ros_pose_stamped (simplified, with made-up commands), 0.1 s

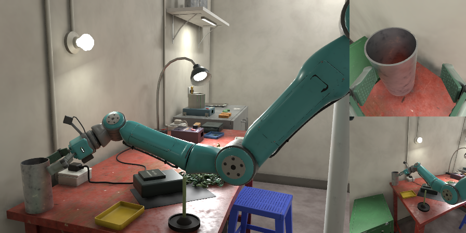R 1118 79 114, 65 61 -45, 69 -73 -1, 96. Camera 462 796 413, 33 -93 -16, -94 -34 0
pose: {position: {x: 1.1175, y: 0.0787, z: 0.1143}, orientation: {x: -0.793, y: -0.313, z: -0.486, w: 0.195}}
gripper: {position: 0.0960}

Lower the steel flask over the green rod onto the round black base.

pose: {position: {x: 1.1266, y: 0.0864, z: 0.0937}, orientation: {x: -0.793, y: -0.312, z: -0.487, w: 0.191}}
gripper: {position: 0.0956}
